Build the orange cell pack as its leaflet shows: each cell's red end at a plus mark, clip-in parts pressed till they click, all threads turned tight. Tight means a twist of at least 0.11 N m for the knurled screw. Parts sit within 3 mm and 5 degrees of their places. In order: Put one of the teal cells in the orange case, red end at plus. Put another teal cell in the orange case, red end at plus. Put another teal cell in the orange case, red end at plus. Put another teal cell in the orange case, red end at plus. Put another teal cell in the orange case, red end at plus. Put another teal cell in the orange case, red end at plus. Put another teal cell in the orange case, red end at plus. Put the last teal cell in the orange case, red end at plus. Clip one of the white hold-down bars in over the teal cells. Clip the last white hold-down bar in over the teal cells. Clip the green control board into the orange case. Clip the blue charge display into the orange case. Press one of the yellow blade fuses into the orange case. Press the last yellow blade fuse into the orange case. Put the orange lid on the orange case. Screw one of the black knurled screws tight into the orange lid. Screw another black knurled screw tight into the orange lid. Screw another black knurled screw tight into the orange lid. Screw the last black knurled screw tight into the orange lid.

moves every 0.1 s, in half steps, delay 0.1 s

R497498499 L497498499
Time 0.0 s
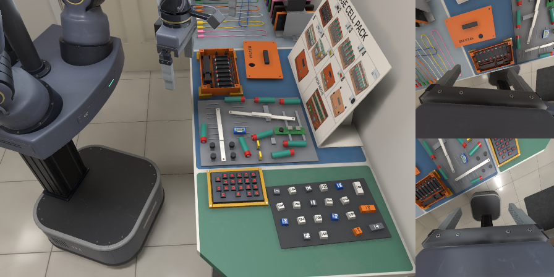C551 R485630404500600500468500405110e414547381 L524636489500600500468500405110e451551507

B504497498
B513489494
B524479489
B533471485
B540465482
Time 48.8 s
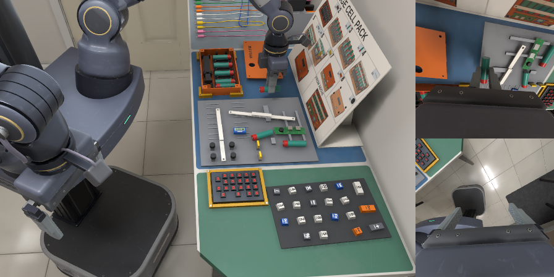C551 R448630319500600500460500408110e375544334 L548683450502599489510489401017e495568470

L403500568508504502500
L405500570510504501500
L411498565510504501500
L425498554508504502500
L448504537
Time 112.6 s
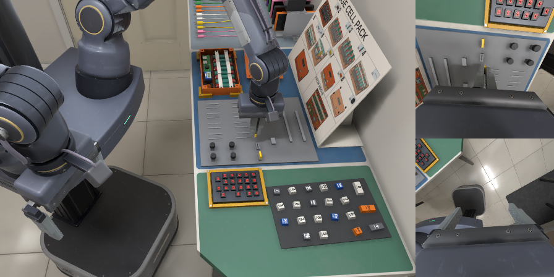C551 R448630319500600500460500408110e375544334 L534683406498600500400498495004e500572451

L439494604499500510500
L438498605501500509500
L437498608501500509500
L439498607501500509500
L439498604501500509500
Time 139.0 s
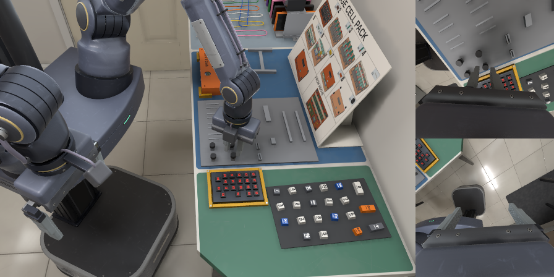C551 R448630319500600500460500408110e375544334 L519686389500600500589500455024e483564419

L500524500
L500518500
L498508501
hold
hold
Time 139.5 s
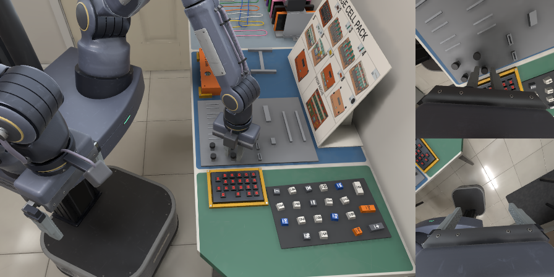C551 R448630319500600500460500408110e375544334 L519691389500600500589500455024e486567417

L499500503499500498476
hold
hold
hold
hold
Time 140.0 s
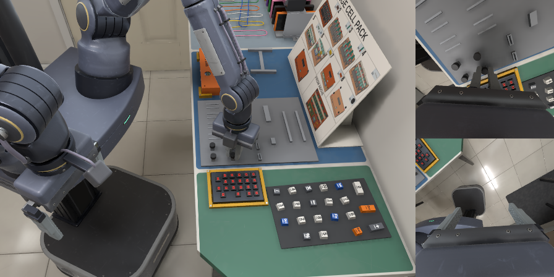C551 R448630319500600500460500408110e375544334 L519691389501600500589499455014e485567417

L498498501
L498488501
L498472501
L501454516498480501500
L502442544499444503500
L504450576501416502500
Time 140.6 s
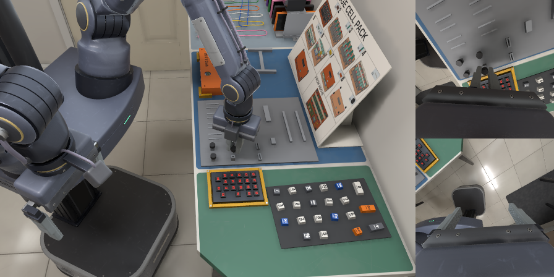C551 R448630319500600500460500408110e375544334 L519684391500600499594499466014e483563419

L506472601502404499500
L508492614500400500500
L510498620500398500500
L508498622500396500500
L508498619500398500500e505494533
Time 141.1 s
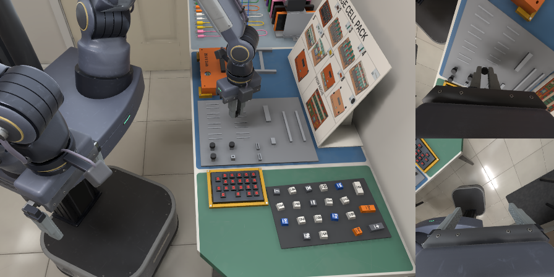C551 R448630319500600500460500408110e376544334 L522678419500600499584500554014e478555428

L508498622501398502500e510498534
L508498619503398501500e513502527
L507496613503402501500e515508509
L505498602500414500500e521518484
L506502575500438500500e521520481
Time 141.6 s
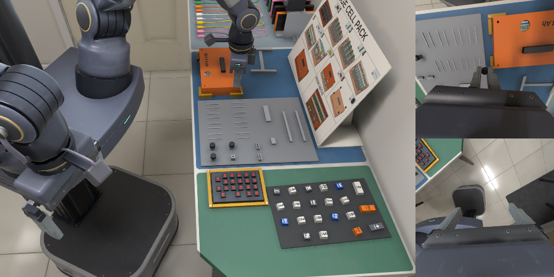C551 R448630319500600500460500408110e375544334 L524678451500600500505500600014e481555436

L502512537502470499500e519518492
L498514508e512512497
L497508499
hold
hold
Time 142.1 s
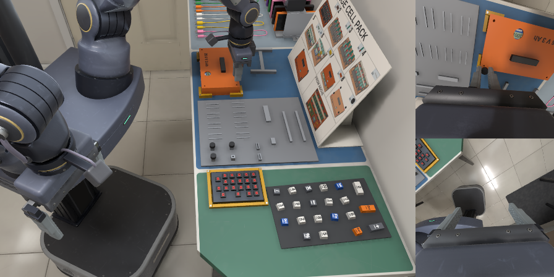C551 R448630319500600500460500408110e375545334 L525680458500600500484500599014e485559434

hold
hold
hold
L499498498
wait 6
L500510500
L503518501
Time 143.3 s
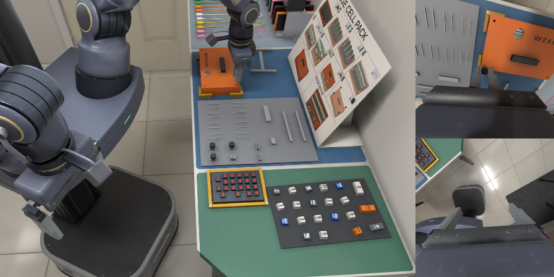C551 R448630319500600500460500408110e375545334 L525680458500600500484500599014e485559434

L501516502
L500510500
L498510501
L498510501
L498506501
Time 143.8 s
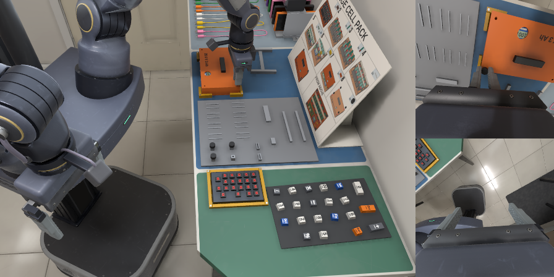C551 R448630319500600500460500408110e375545334 L525684458500600500484500599014e488561434

hold
hold
L498502501
L498508501500508500500
L498506501500548500500
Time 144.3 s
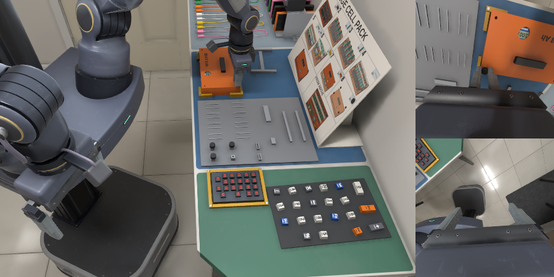C551 R448630319500600500460500408110e375545334 L525686458500600500485500599014e488562434

L498502501500592500500
L500500500500612500500
L498500501500616500500
L497500499500616500500
L497500499500614500500
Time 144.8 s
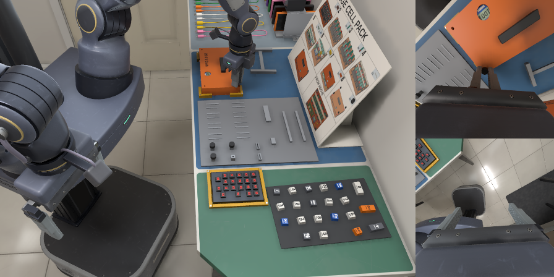C551 R448630319500600500460500408110e376544334 L525686458500600500568500573014e488560443

L497500499498614501500
L497500499498616501500
L497500499500616500500
L497500499500616500500
L497500499498614501500
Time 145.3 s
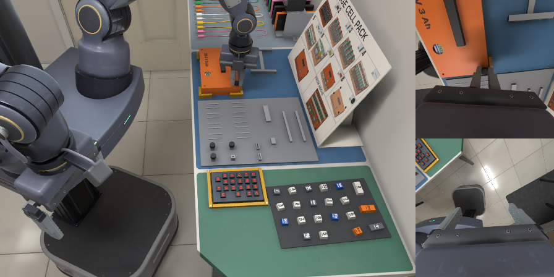C551 R448630319500600500460500408110e376544334 L525686458500600500597500474014e488559455

L497500499498616501500
L497500499500616500500
L497500499500618500500e498506544
L497500499500616500500
L498500501500616500500
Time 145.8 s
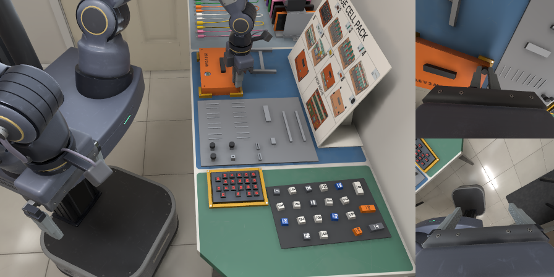C551 R448630319500600500460500408110e376544334 L525686458500600500520500402014e487559466

L498500501500614500500
L498500501500616500500
L498500501500616500500
L498500501500616500500
L498500501500616500500
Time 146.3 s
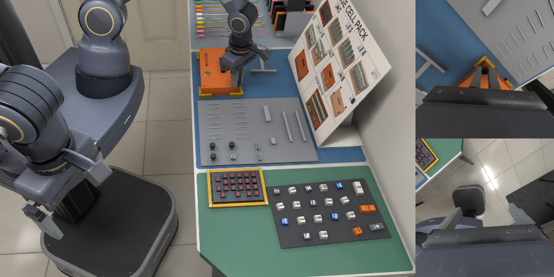C551 R448630319500600500460500408110e376544334 L525686458500600500422500437014e486562476

L498500501500614500500
L498500501500616500500
L498500501500614500500
L498500501500616500500
L498500501500616500500
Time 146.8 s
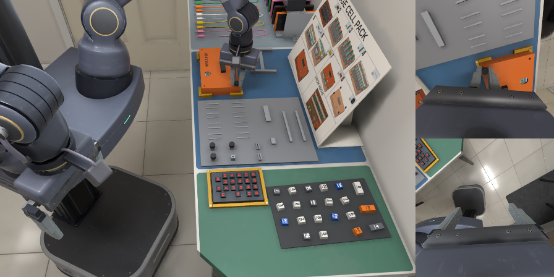C551 R448630319500600500460500408110e376544334 L525686458500600500408500540014e486565484

L498500501500616500500
L498500501500616500500
L498500501500614500500
L498500501500616500500
L500500500500616500500e499522532
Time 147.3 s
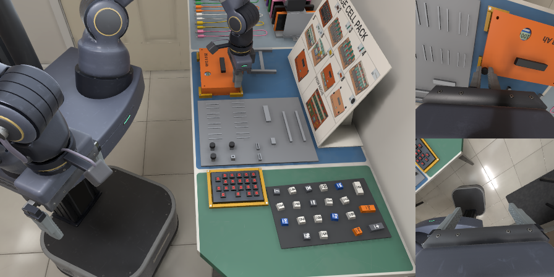C551 R448630319500600500460500408110e376544334 L525686458500600500493500600014e485569491

L500500500500608500500
L498500501500568500500
L497500499500524500500
hold
hold
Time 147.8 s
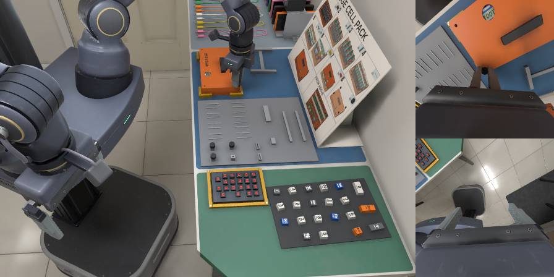C551 R448630319500600500460500408110e376544334 L525686458500600500553500585014e485572496

L497500499500500500510
L497500499500500500508
hold
hold
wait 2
L498498501499474498500
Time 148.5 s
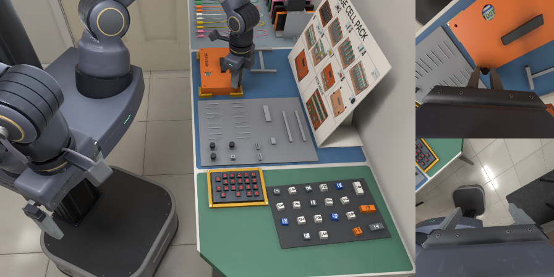C551 R448630319500600500460500408110e376544334 L525687458500600500553500585022e485573496

L500498500499428498500
L499498498500396500500
L497498499500388500500
L498498501500386500500
L498498501500384500500
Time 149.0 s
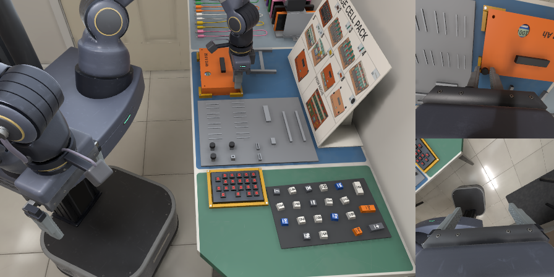C551 R448630319500600500460500408110e376544334 L525687458500600500478500598022e485569491

L498498501500386500500
L498498501500386500500
L498498501500388500500
L497498499500386500500
L497498499500386500500
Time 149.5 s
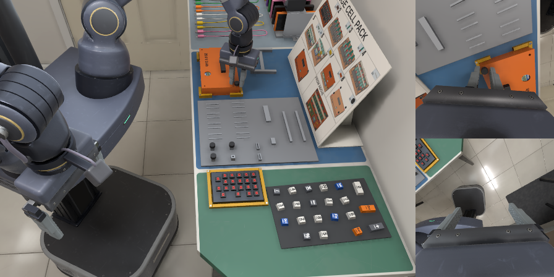C551 R448630319500600500460500408110e376544334 L525687458500600500404500528022e486565484

L497498499500386500500e504492476
L500498500500384500500
L498500501500386500500
L498500501500384500500
L497498499500388500500
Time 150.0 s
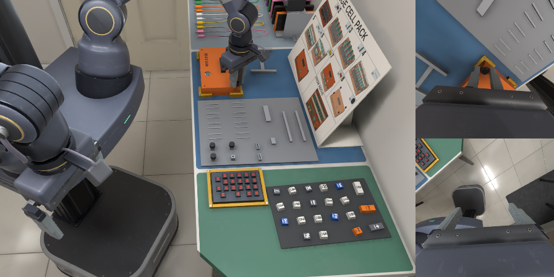C551 R448630319500600500460500408110e376544334 L525687458500600500431500427022e486562477

L499498498500388500500
L497498499500386500500
L498498501500384500500
L498498501500388500500
L498498501500386500500
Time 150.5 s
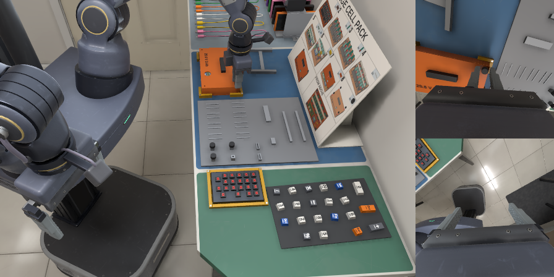C551 R448630319500600500460500408110e376544334 L525686458500600500530500405022e487560467

L497498499500386500500
L499500498500386500500
L500500500500384500500
L498498501499386498500e501500468
L498498501499388498500
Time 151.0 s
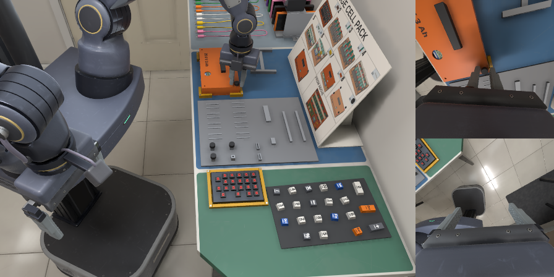C551 R448630319500600500460500408110e376544334 L525686458500600500598500482022e488559456

L498498501500386500500
L500498500500386500500
L497500499500386500500
L498500501500386500500
L498498501500386500500
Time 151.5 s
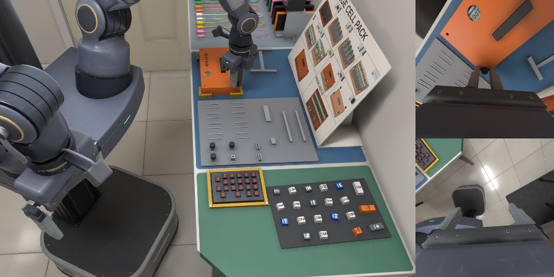C551 R448630319500600500460500408110e376544334 L525687458500600500563500577022e488559446

L498498501500386500500e501510458
L498498501500414500500
L498500501500456500500
hold
hold
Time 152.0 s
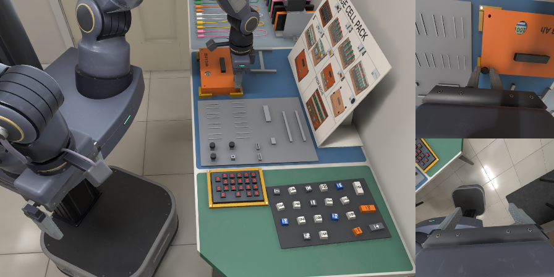C551 R448630319500600500460500408110e375545334 L525686458500600500495500600022e489562436

hold
L498498501500500500478
hold
hold
L498498501500508500500
L498498501500548500500
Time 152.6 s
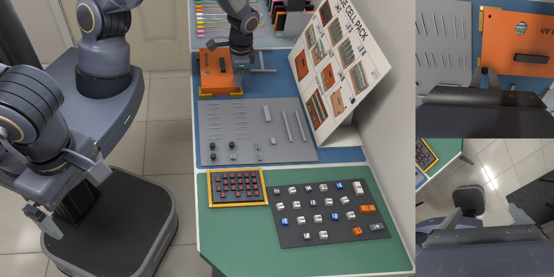C551 R448630319500600500460500408110e375545334 L525686458500600500496500600014e489562436

L498498501500590500500
L498498501500610500500
L498498501499614498500
L498498501499614498500
L498498501500614500500
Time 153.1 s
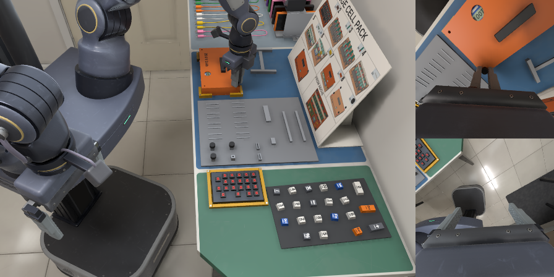C551 R448630319500600500460500408110e375545334 L525686458500600500575500566014e488560445

L498498501500612500500
L498498501500616500500
L498498501500614500500
L498498501500612500500
L498498501500612500500
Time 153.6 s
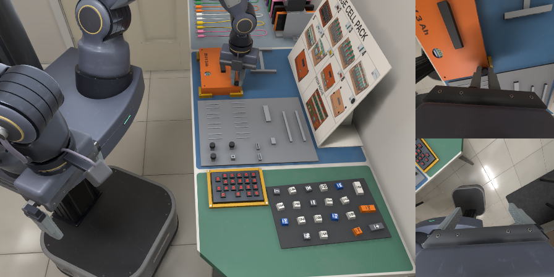C551 R448630319500600500460500408110e375545334 L525686458500600500594500466014e488559456

L498498501500616500500
L498498501500614500500e499506546
L497498499500614500500
L497498499500616500500
L497498499500612500500
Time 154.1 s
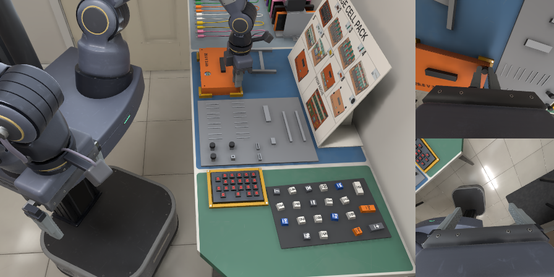C551 R448630319500600500460500408110e376544334 L525686458500600500514500401014e487560468

L497498499500614500500
L498498501500612500500
L498498501500614500500
L498498501500614500500
L497498499500614500500
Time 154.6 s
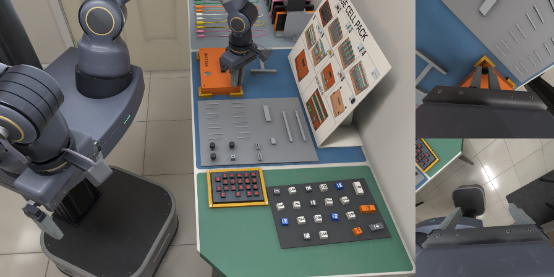C551 R448630319500600500460500408110e376544334 L525686458500600500420500440014e486562477

L497498499500616500500
L497498499500616500500
L500498500500614500500
L500498500500612500500
L500498500500614500500
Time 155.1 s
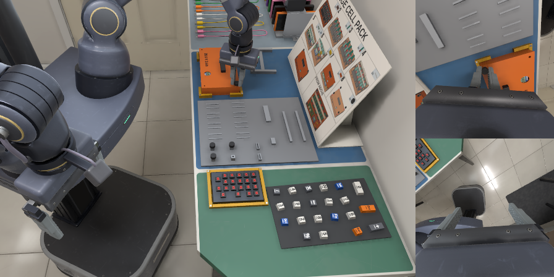C551 R448630319500600500460500408110e376544334 L525686458500600500410500543014e486565484

L497498499500614500500
L497498499500614500500
L497498499500616500500
L497498499500614500500
L497498499500614500500e497522528
